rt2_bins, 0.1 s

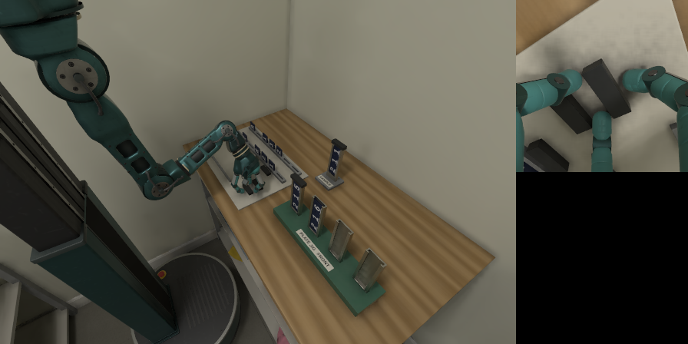R 413 5 873, 0 0 -100, -55 84 0, 41, tips 0 -28 153, 25 15 152, -25 14 152. Base. Camera 191 -587 1551, 29 66 -69, 89 -45 -5

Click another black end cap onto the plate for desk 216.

0 128 128 128 128 128 128 212 128 128 128 126 127 128 128 128 128 128 128 128
